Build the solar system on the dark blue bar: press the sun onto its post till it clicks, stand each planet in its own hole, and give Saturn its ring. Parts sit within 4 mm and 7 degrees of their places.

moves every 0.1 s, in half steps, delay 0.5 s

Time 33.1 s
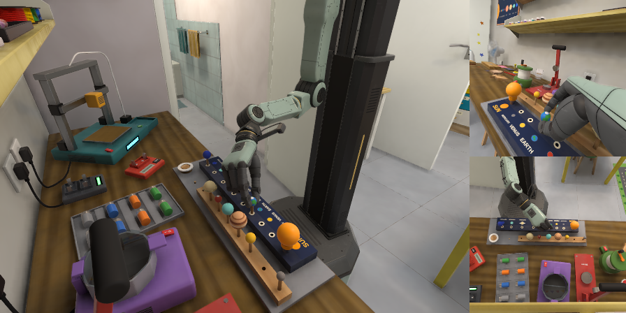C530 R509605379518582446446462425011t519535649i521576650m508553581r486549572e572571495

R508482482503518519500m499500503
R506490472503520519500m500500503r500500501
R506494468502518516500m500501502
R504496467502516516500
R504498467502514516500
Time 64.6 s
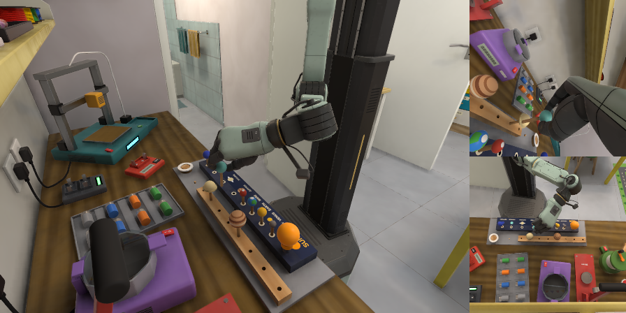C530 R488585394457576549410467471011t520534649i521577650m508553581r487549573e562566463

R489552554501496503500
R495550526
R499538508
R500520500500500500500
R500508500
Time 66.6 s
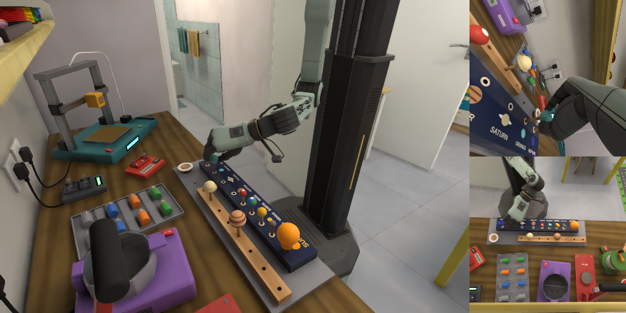C530 R481604427455576546412469465011t520534649i521577650m508553581r487549573e570571493

R500502500t500503499i500497499
Rt500501500i500499500
Rt500499500i500501500
R500500500
Rt500499500i500501500
Rt500499500i500501500
R502498501t500497500i499503500
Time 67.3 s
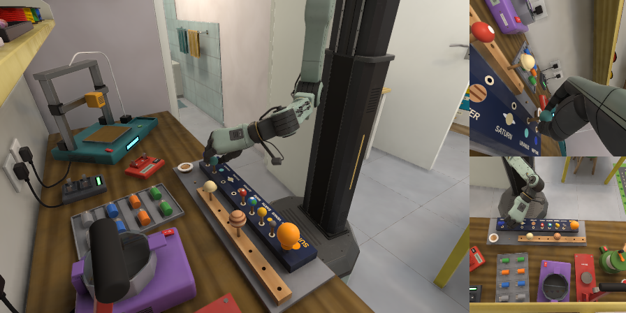C530 R481605427455576546412469465012t520534649i521577650m508553581r487549573e570571493

R502492501t500493500i499507500m500500502r500500502
R506476501t500491500i499509500m500499504r500499504
R511464494497500501500t500494500m500500506r500499505
R512474464490496508500t500497500m500500506r500499504
R510490430483494519500m500500503r500500503
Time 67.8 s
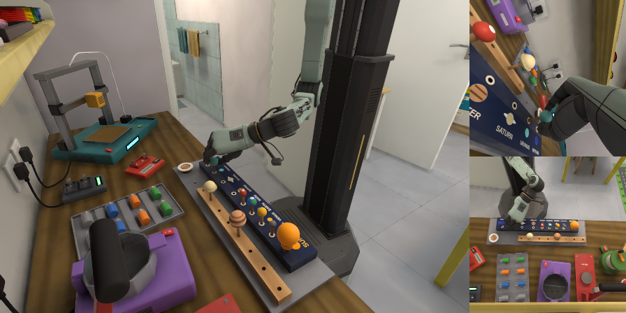C530 R481604427455576546412469465015t519532649i521579650m508553581r487549573e570571493

R511500413479494521500m500500502
R511502408478494521500
R507504411478492521500
R504506418480492520500
R496516441485494513500m500500501
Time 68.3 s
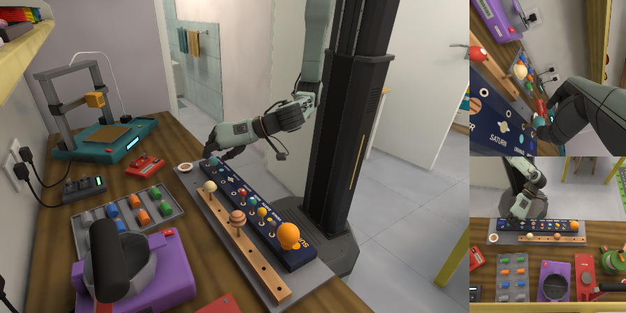C530 R483599420448576539415460465027t519524649i520589650m508552588r487548579e569571491

R485526465
R481528485497498501500
R485520495
R492510499
hold
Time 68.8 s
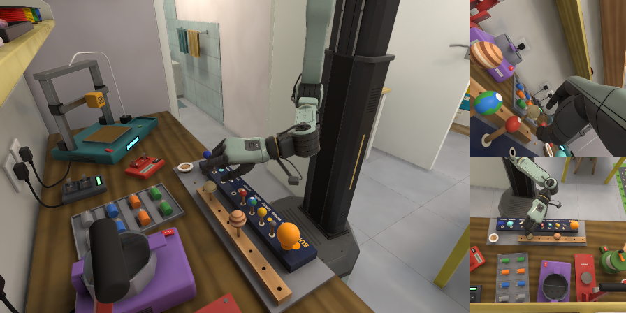C530 R484600396433571522426440470028t519524649i520589650m508552589r487548579e567570480

hold
hold
R500500500t500502500i500499500
Rt500506500i500495500
Rt500509500i500492500
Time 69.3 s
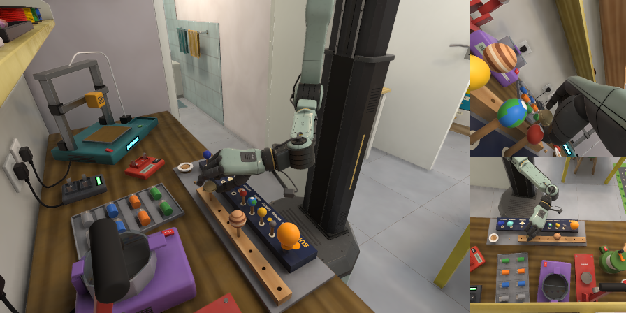C530 R481605394433571521427439470028t519524649i520589650m508552589r487548579e566569477

Rt500510500i501489500
Rt500502500i500498500
Rt500503499i500497499m500500497r500500497
R500498500t501506499i501494499m500500496r500500496
R500486500
R501472503m500500496r500500497
R505462513t500505499r500501497
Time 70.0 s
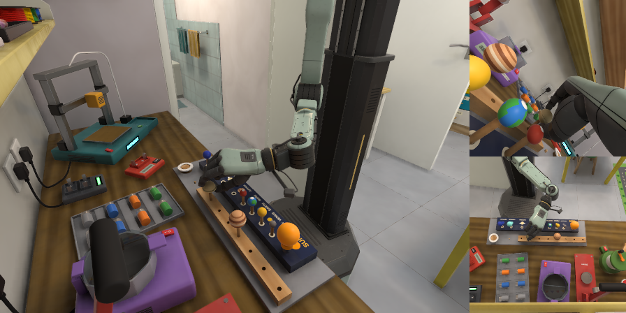C530 R481605394433571521427439470016t519532649i520582650m508552589r487548579e566569477

R513460530m500500497
R524468559m500501498r500501498
R534480581
R533494578499502502500
R526508560
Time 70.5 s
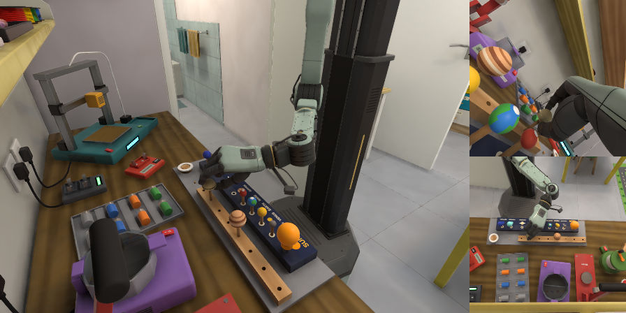C530 R481601394433571521427439470016t520532649i520582650m508552584r487549575e566569479

R514516533
R502518510
R498512499
hold
hold
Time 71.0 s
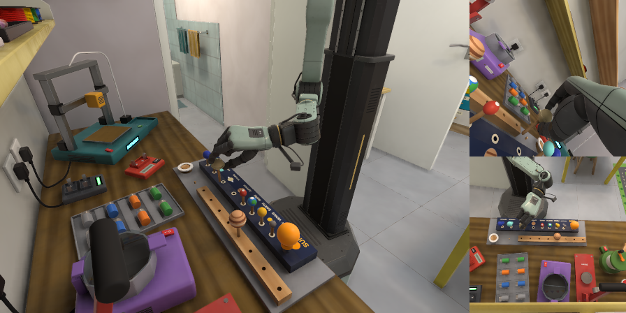C530 R488595412433571520427439471016t519532649i520582650m508553582r487550572e571571497

R504502500498500504500
R506506501497500507500
R504510502
R500514500
R500516500
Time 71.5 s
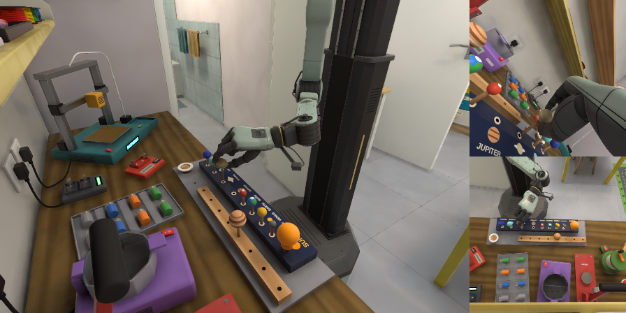C530 R489598414433571521427439471016t519532649i520582650m508553582r487550572e572571498

R500518500
R500518500
R500514500
R500506500
R500502500
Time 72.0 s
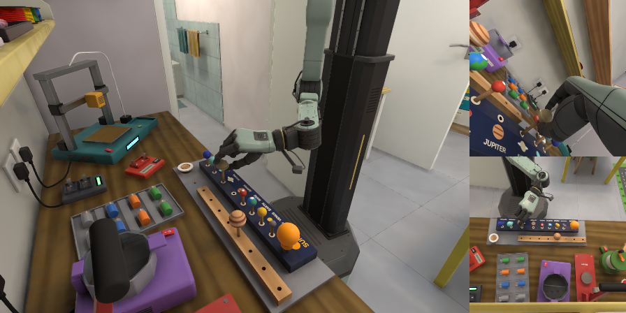C530 R490600414430569520429436472016t519532649i520582650m508553582r487550572e572571499

hold
hold
R500502500t501504499i500496499
Rt500501500i500499500
R500502500t500499500i500501500
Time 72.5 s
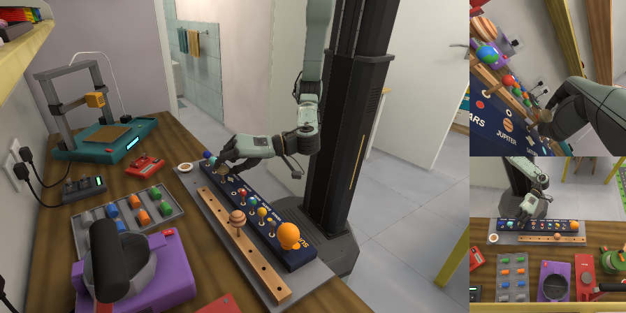C530 R490604414430569520429436472016t519532649i520582650m508553582r487550572e572571498

hold
Rt500499500i500501500
Rt500499500i500501500
R502498501t500497500i500503500
R506492501t500494500i499506500m500500502r500499502
R514476502t500491500i499508500m500499504r500499505
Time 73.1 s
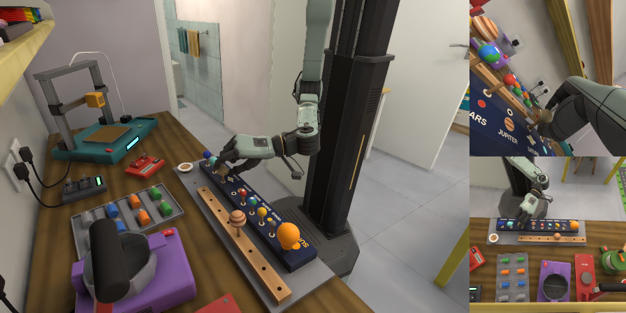C530 R490604414430569520429436472019t519530649i520583651m508553582r487550572e572571498

R522460499m500499506r500499506
R521448468504504495500m500500505
R517446433506508492500r500500503
R514456410507510490500m500500502
R515474399509510491500
R516488397509510491500
R518494398506508492500
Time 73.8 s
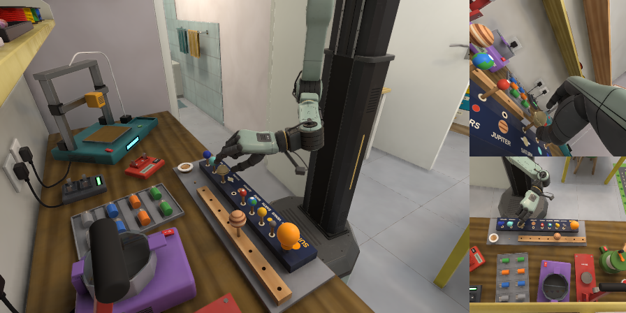C530 R494598414431569520428436471031t519521649i519592651m508552587r487548577e571571497

R518500398504508491500
R515506399504508491500
R512516415504506491500
R511524432504506491500
R508528444503506493500
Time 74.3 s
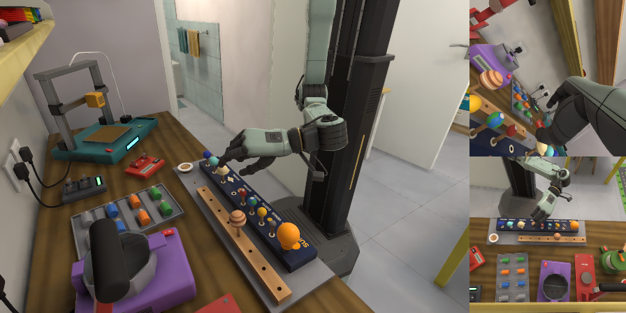C530 R498590388439573531421444474032t519521649i519592651m508552589r487549580e567566464

R499536458502504495500
R490548474
R486542487
R487528494499500497500
R492514499
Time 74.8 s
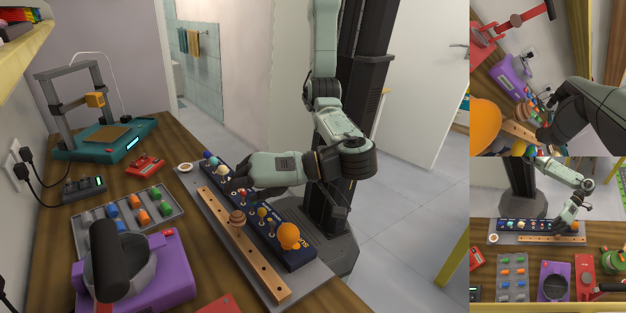C530 R503594365447575540415451478033t519521649i519592651m508552589r487549580e566553436

hold
hold
R500500500
Rt500502500i500496500
Rt500506500i500493500
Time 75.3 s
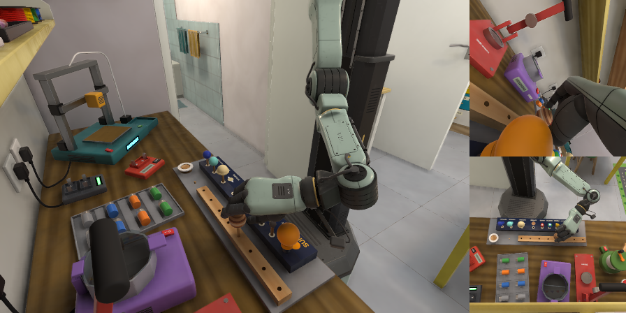C530 R500603360449575542414454479033t519521649i519592651m508552589r487549580e564546428

Rt500509500i500492500
Rt500505500i501492500
Rt500505500i501494500
Rt500501499i500496499
Rt501505499i501494499m500500499r500500499
Rm500500496r500500496
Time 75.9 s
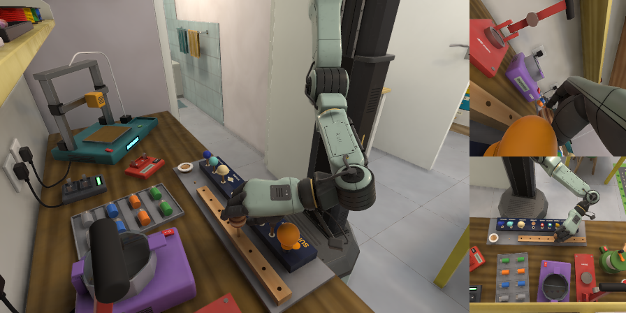C530 R500604360449576541414454479027t519524649i519587651m508552589r487549580e564547429

Rt501506499
R500490500t500506499i500495499m500500496r500500496
R499478502m500500496r500501497
R498466510t500505499r500501497
R499460522502500501500
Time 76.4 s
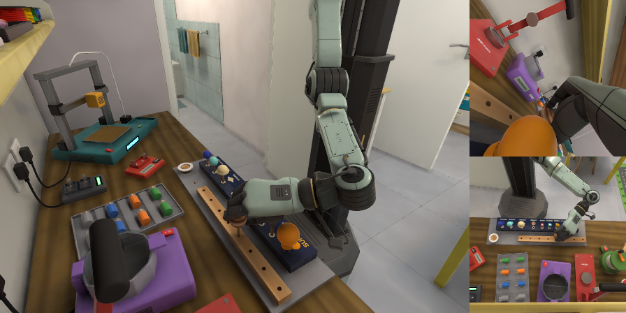C530 R500604360449576541414454479020t520528649i520582650m508552589r487549579e564547429

R498464543504500502500
R496476566503500503500
R493486583503500503500
R494494592505500502500
R496498597505500502500
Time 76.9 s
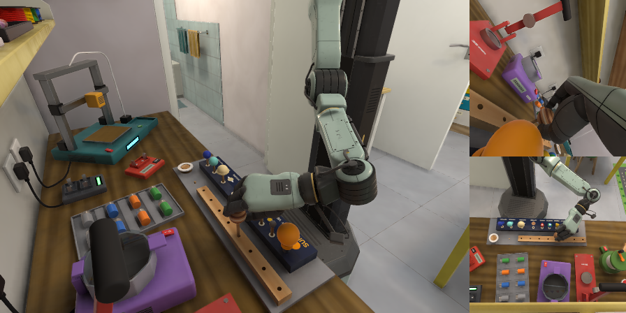C530 R500598361449576541414454479020t520528649i520582651m508552582r487550573e564550433

R496500597505500504500
R496506582505502504500
R497512560
R498516534504502502500
R499518513
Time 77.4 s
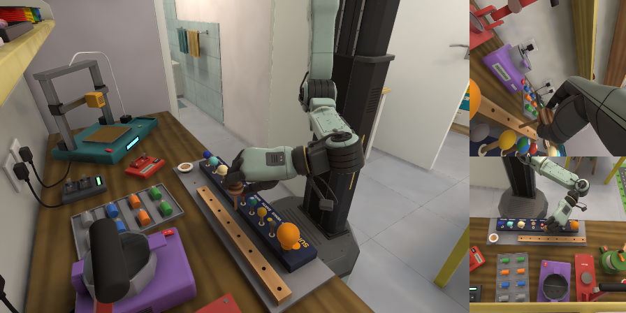C530 R499593382448574543415453477020t520528649i520582651m508552582r487550572e566563456

R499512502
hold
hold
hold
R501502498503500497500
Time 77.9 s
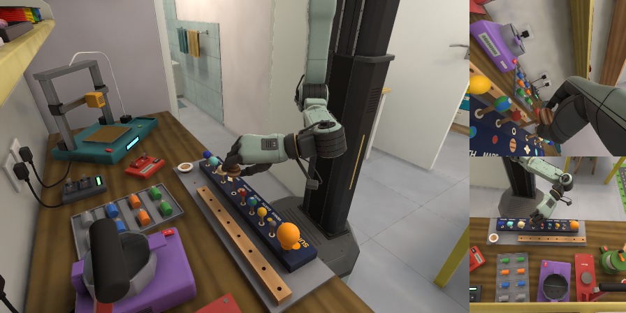C530 R498596399447572545416452476020t520528649i520582651m508552582r487550572e567567469

R501506498504500495500
R498510499
R500514500
R500518500
R500518500
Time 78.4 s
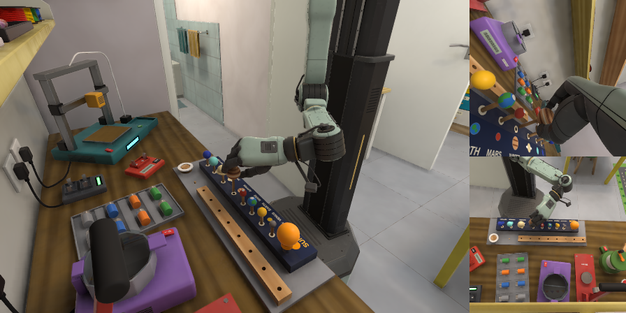C530 R498597399447571546415453475020t520528649i520582651m508552582r487550572e567567468

R500516500
R500514500
R500508500
hold
hold
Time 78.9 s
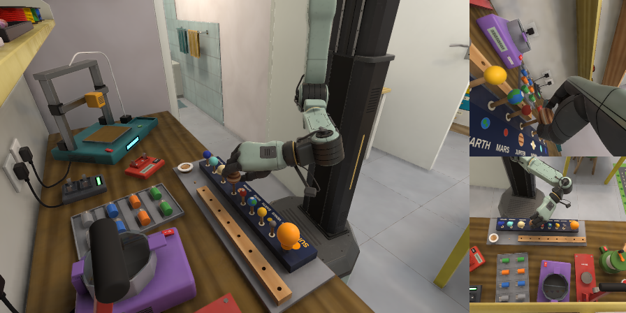C530 R498601399448571547415454475020t520528649i520582651m508552582r487550572e567567468

R500500500t500502500i500497500
R500502500t501500500i500499500
Rt500499500i500501500
hold
Rt500499500i500501500
Rt500499500i500501500
R500498500t500495500i499505500
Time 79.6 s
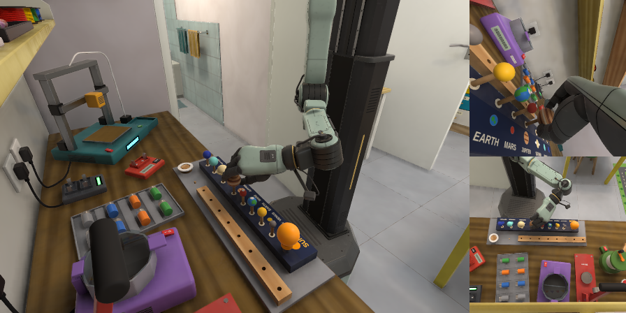C530 R498603399448571547415454475021t520528649i520582651m508552582r487550572e567567468

R504492502t500492500i500509499m500500503r500499503
R509476504t500490500i500511499m500500505r500499505
R511460509497502501500t500490500i500510500m500500506r500499506
R496454518487510501500t500494500i500506500
R479458528476518500500t500498500r500500502
R468464532473522501500t500501500m500501501r500500501
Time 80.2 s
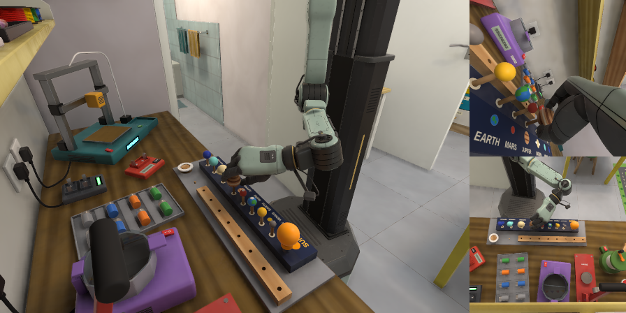C530 R498603399448571547415454475026t520524649i519586651m508552582r487550573e567567468

R463468534473522501500
R460474535471522500500
R459480538471522502500
R457488542472522503500
R456494544473520501500
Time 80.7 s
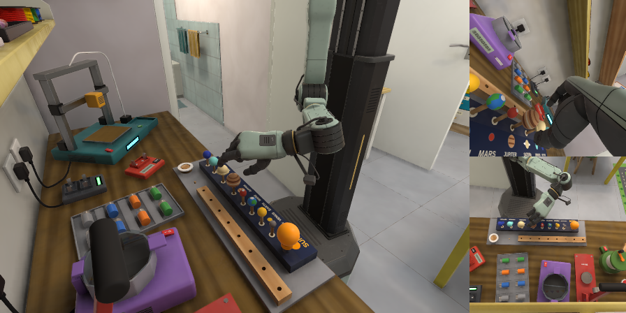C530 R496593403452577542413452489042t520513649i520598650m508552589r487548579e566568471

R456496544473520501500
R453498545472522503500
R453498545471522502500
R456500544471522500500
R457504542473522501500
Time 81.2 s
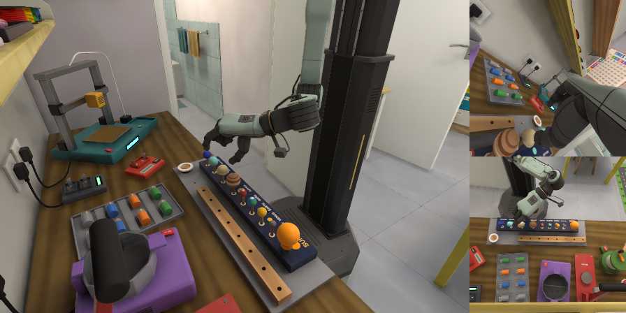C530 R485588413459587528414453520042t520515649i520598650m508553589r487548579e564569475

R458508540472520503500
R460514539472520503500
R463518538471522500500
R466526537471522500500
R466532535472522503500
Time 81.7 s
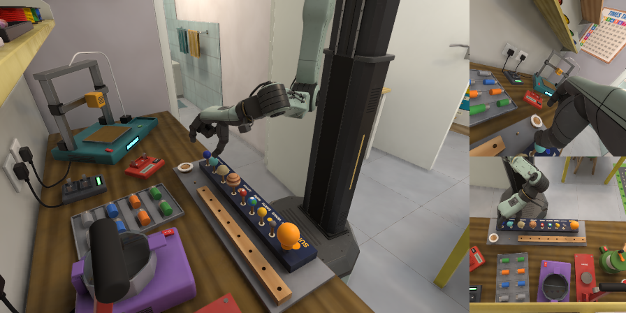C530 R473588424463592511421463550042t520515649i520598650m508553589r487548579e561569479

R470538533472522503500
R471542531471520500500
R473542530473520501500
R478540525477518503500
R486536516487512501500
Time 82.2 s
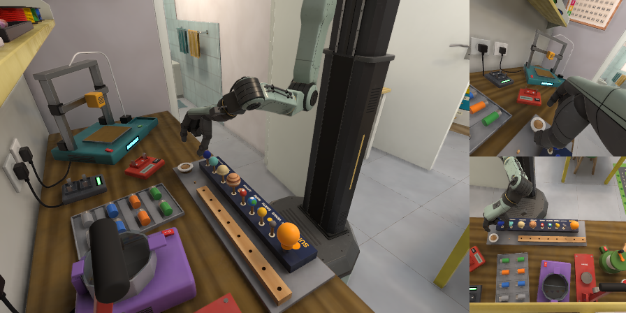C530 R462593434463593493434480573042t520515649i520598650m508553589r487548579e560570482

R495528506494504499500
R499516502
hold
hold
hold
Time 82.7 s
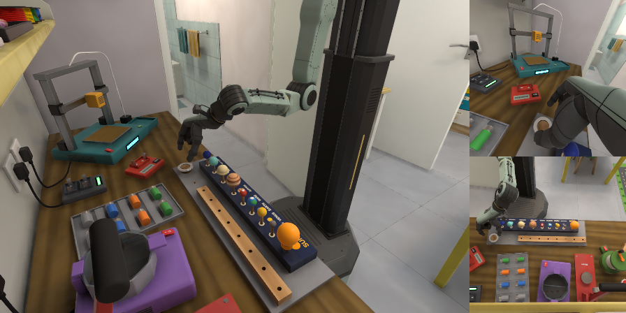C530 R454605441460589477449499586042t520515649i520598650m508553589r487548579e560570485

R500510500
R500522500
R500532500
R500538500
R500534500
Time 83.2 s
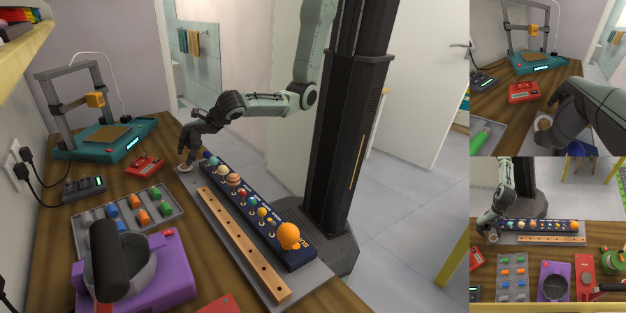C530 R454608441460588476450500586042t520515649i520598650m508553589r487548579e561570486

R500524500
R500512500
hold
hold
Rt500502500i500498500
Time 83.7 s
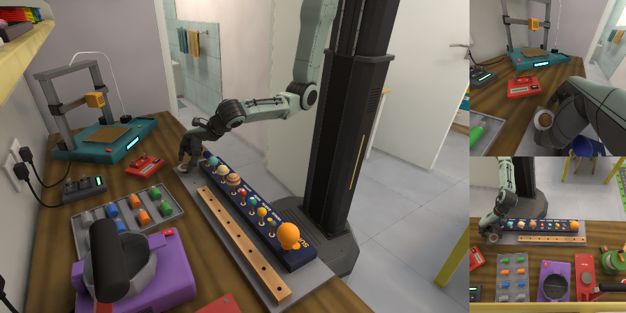C530 R454616441460588476450500586042t520515649i520598650m508553589r487548579e561570486

Rt500505500i500495500
Rt500508500i500492500
Rt500510500i500495500
Rt500504500i500495500
Rt500499500i500498500
Rt500501499i500494499m500500498r500500498
Rt500503499m500500496r500500496
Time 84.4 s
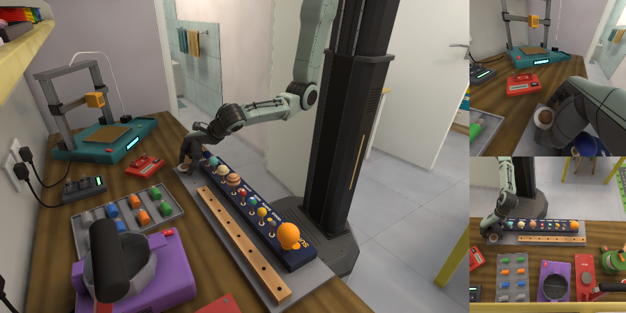C530 R454618441460588476450500586037t520518649i520594650m508553589r487548579e561570486

R500498500t500505499
R500488500t500506500m500500496r500500496
R501476498m500500496r500501497
R506464496500498500500i501496500
R513454491500492500500
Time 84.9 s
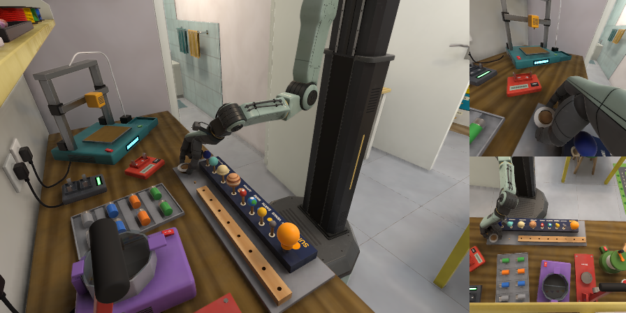C530 R454617441460588476450500586032t520520649i519590650m508553588r487548578e561570486

R526444481500484500500
R540436470500476500500
R553440460502472501500
R561450453500470500500
R568470447500468500500
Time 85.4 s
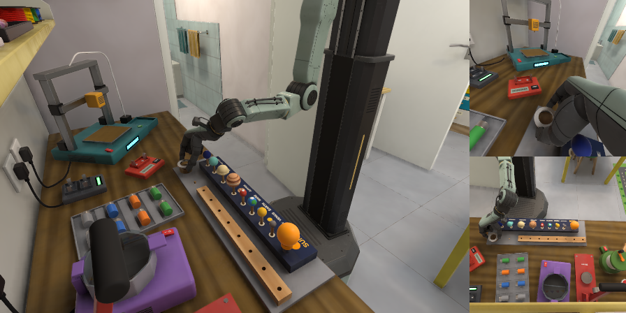C530 R455611441460588476448500586031t520522649i519590650m508553582r487549573e562570487

R572484443500470500500
R575494442498470499500
R571500444498472499500
R557510456498478499500
R538514469499484497500
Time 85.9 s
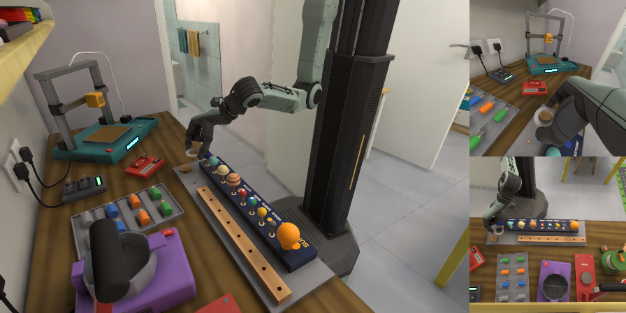C530 R469596430467588467429500571031t520522649i520590650m508553582r487549573e569571492

R520518485
R507518494
R501510498500498500500
hold
R499500502
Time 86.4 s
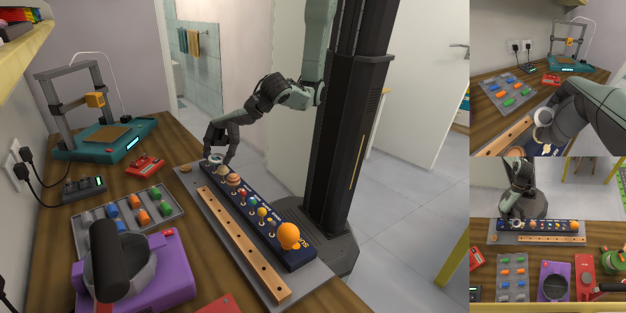C530 R487596416475588460415499552031t520522649i520590650m508553582r487549573e573571497

hold
hold
R500502500497500501500
R500506500
R499514502497500501500
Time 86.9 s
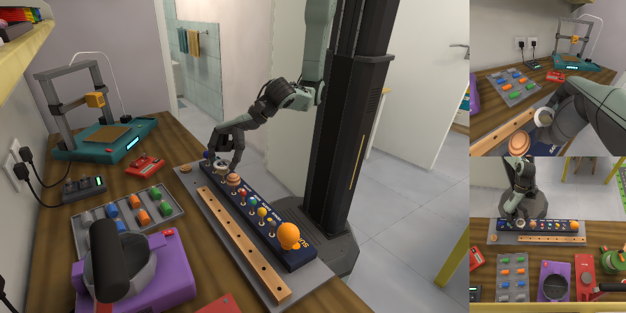C530 R489598415477589460413500550031t520522649i520590650m508553582r487549573e573571498

R499520502
R500520500
R500516500
hold
hold
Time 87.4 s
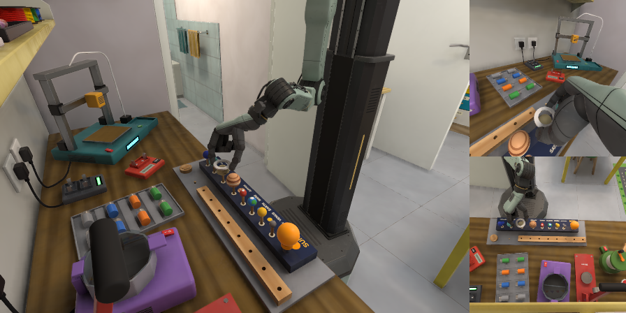C530 R489599415476588458413500550031t520522649i520590650m508553582r487549573e574570499

hold
R500502500t500502500i500498500
Rt500499500i500499500
R500502500i500501500
hold
